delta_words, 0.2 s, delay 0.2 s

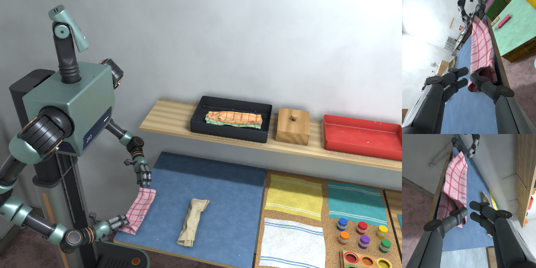R -292 1143 1014, 68 30 67, 49 -87 -12, 2, tips 0 -10 145, 12 9 147, -12 9 147. L -238 1145 1247, 31 30 -91, -49 86 11, 2, tips 0 10 145, 12 -9 147, -12 -9 146. Base. Camera 1975, 1 56 83, 100 -2 0

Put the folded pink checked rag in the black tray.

R left 8 up 2 near 22 cw 1 open 20t500487500i500512500m500512500 L right 3 up 3 away 24 tipaway 0 open 20t500512500i500488500m500488500 B500500500
